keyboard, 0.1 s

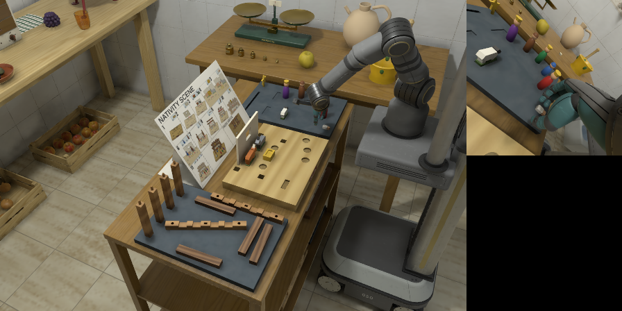R 282 971 1268, -4 100 2, 49 0 87, 30, tips 13 18 104, 18 61 105, 4 61 105. Base. Camera 1052, -3 67 74, 100 5 0

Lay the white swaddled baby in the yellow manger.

> d6 f5 w4
